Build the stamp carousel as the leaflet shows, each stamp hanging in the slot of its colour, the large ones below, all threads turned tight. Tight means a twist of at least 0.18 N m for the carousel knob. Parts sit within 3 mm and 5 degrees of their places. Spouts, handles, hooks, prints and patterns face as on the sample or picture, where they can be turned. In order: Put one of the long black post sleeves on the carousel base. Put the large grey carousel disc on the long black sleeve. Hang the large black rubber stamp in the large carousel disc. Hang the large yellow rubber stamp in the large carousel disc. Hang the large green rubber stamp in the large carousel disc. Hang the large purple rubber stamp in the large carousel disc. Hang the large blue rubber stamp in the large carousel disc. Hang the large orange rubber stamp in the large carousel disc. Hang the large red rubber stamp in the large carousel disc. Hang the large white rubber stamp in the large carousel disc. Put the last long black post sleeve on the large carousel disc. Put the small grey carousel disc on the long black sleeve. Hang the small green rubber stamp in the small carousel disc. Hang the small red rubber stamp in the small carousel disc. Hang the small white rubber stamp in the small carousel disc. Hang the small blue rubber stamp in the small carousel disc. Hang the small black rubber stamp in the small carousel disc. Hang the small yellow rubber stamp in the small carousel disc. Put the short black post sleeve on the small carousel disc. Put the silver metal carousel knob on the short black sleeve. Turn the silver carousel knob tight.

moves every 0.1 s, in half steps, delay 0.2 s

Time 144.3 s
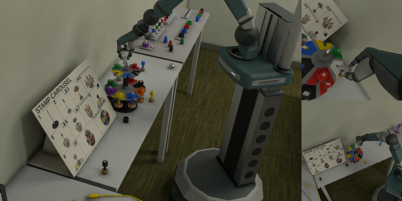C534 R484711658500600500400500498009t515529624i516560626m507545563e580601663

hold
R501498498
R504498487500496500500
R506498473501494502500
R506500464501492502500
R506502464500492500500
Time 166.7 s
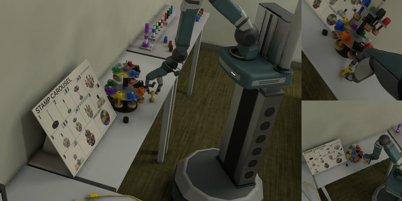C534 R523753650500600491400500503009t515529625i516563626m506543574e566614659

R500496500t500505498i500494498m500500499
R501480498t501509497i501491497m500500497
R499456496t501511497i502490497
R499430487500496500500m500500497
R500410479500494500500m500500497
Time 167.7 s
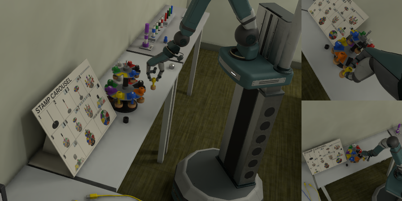C534 R521725640500600492400500494007t515530624i516561625m506544568e591595657

R448448425500486500500m500500497
R436460424500488500500
R429470426500490500500
R426476438500492500500m500501498
R421480449
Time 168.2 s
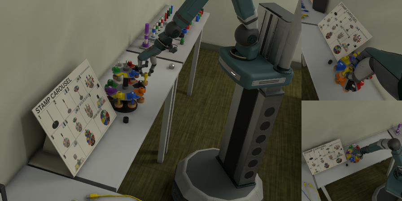C534 R508712622502600492402500482007t515530624i516561625m506544564e592595653

R413490471
R412502490499504502500
R426506504499506502500
R448506508
R473502507
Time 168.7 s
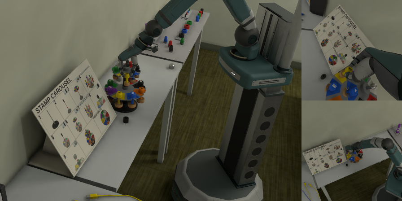C534 R486710616502600492402500482008t515530624i516561625m506545562e579603649

R491502504500502500500
hold
hold
R503500511501500504500
R507500521500500506500
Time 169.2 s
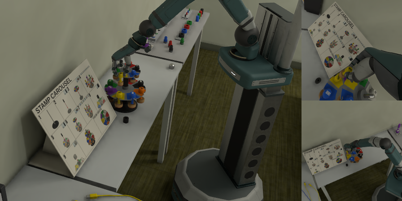C534 R483711616502600491401500483008t515530624i516561625m506545562e577605649

R509500527500502506500
R508502529499504502500
R506504529500504500500
R507504525500504500500
R504506516
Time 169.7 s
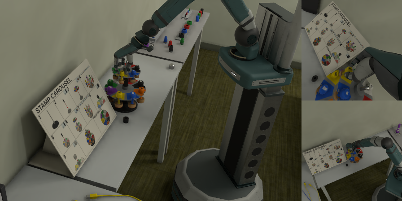C534 R484711623498600492401497485008t515530624i516561625m506545562e579603651

R502510509
hold
hold
hold
hold
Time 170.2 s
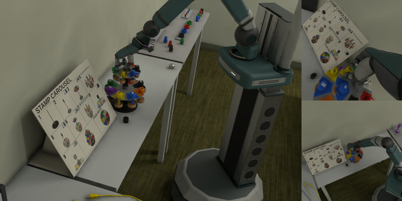C534 R485713625498600492401497487008t515530624i516561625m506545562e579603652

Rt501505499i501495499
R500498500t500501500i500499500
Rt500498500i500502500
R500494500t500496500i500504500
R500480500t500489500i500512500m500500502
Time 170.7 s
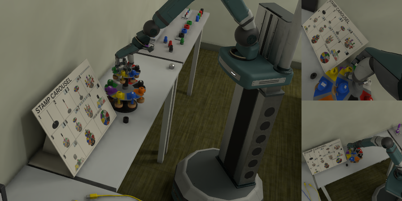C534 R485712625498600492401497487010t515529624i516563626m506545562e579603652

R500466500t500489500i499513500m500499507
R504468493502496501500t500493500i499509500m500499509
R507484483504492499500m500499507
R511504468508482500500m500500505
R515522454512474501500
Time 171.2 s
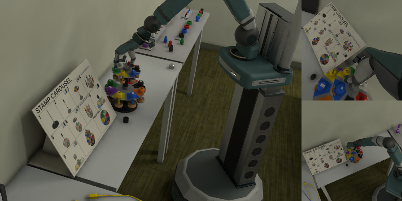C534 R486707623498600493401497484027t515518624i515576626m506543571e582601652

R520536445514470502500
R518548445514470502500m500500501
R517570447512474501500
R519588449508480500500
R517600455504484501500
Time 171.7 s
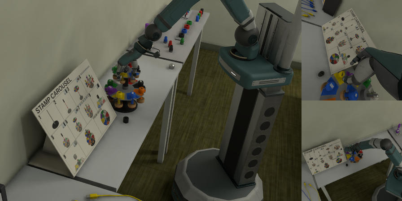C534 R490717611497600504408499460027t515517624i515576626m506543574e578605646

R515602463504488501500
R511604470502490501500
R508602477502492501500
R506584487
R502558494
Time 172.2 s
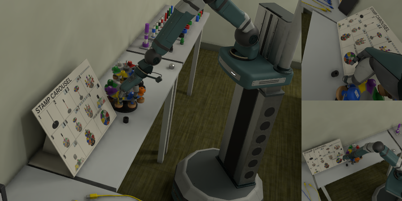C534 R493744603496600508413501450027t515518624i515576626m506543574e566620637

R501528498
R501510498
hold
hold
R499514502t500505500i500494499
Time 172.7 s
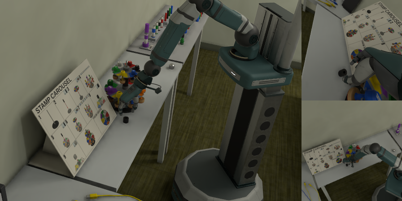C534 R493752602496600508414500450027t515518624i515576626m506543574e563626635

R499528504
R499538504i500495500
R498536501t500503500i500497500
R499532502t500503500i500496500
R499526502t500503500i500496500
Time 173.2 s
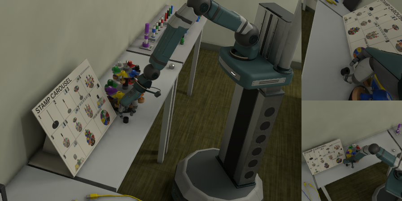C534 R493759602496600508414500450019t515522624i515570625m506543574e560631634

R499516502t500504500i500496500
Rt500504500i500496500
Rt500504500i500496500
Rt500504500i500496500
R500496500t500502499i500498499
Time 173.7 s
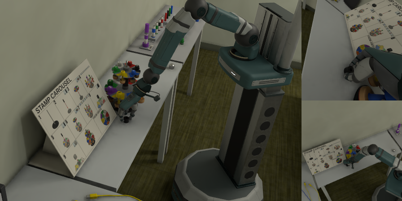C534 R493763602496600508414500450012t515527624i515565626m506543574e559633634

R499476502t500503499i500496499m500500497
R499452502t500504499
R500422506500502500500t500505499i500495499m500500497
R499402510t500506499i501495499m500500497
R498392516500504500500i501494499m500500497
R496390520500504500500t500507498i501493498m500500497
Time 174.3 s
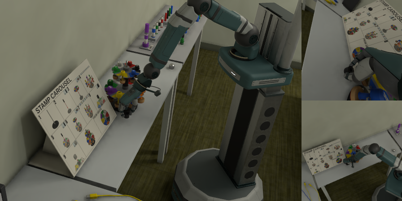C534 R493751603496600508413500450011t515528624i515564625m506544571e564622637

R495390524500504500500t501508498i501492498m500500497
R496392528501506498500t501509498i501492497m500500497
R495394532501506498500t501510498i501491497m500500497
R494398538500506500500m500500497
R493402548500508500500m500501498
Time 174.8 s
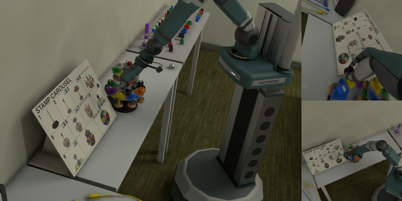C534 R492722609496600507411500454010t515528624i515563625m507544566e578606645

R492412556500512500500t501508498i501492498m500501498
R493436571501514498500t501505499i501495499m500501499
R492460579501514498500t500504499i500497499m500500501
R490470580500514500500i501496499m500500502
R490472572500514500500m500499503
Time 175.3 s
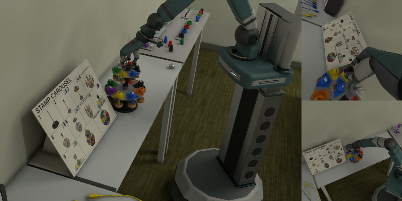C534 R491701623497600508407500463011t515528624i515564625m507545563e588597653

R494486552500510500500
R496500530500506500500
R496506513
hold
hold
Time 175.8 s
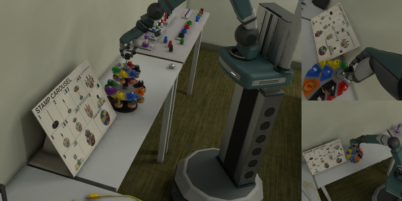C534 R489697636497600508404500471011t515528624i516564625m507544566e589596657

hold
hold
R500504500502498501500
R501508498
R501512498502498501500
R501512498
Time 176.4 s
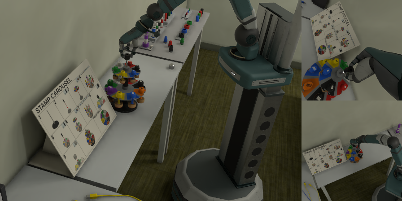C534 R489698636497600509404500471011t515528624i516564625m507544566e589596657

R500510500
R500508500
R500506500
hold
hold
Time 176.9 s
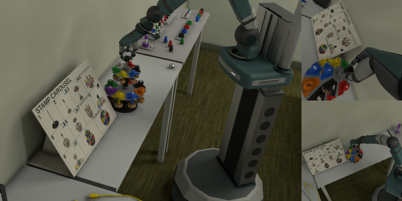C534 R489700636497600509405500470011t515528624i516564625m507544566e588597657

hold
R500518500
R500536500
R500540500
R500530500
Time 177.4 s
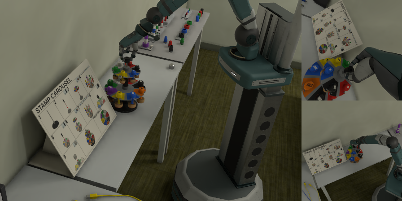C534 R489704636497600509405500470011t515528624i516564625m507544566e586598656

R500516500
R500506500
hold
Rt501504499m500500501
Rt501503499i500497499
Rt500501500i500499500m500501500
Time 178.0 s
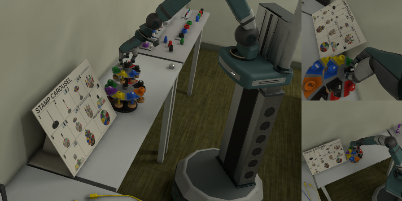C534 R489708636497600509405500470011t515528624i516564625m507544566e584599656

R500498500t500499500i500501500m500500499
Rt499497500i500503500
R500494500t500495500i500505500
R500478500t500487500i500513500m500500502
R504460501t500489500m500500506
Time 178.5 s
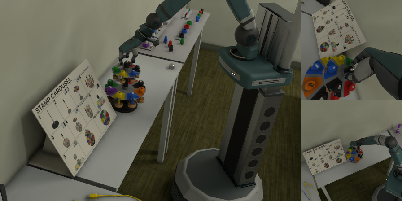C534 R489708636497600509405500470014t515526624i516567625m507544566e584599656

R508454515500504500500t500493500m500500506
R517460534498508499500m499500505
R528478564498514499500
R541496589498520499500m500500502
R551510600498524499500
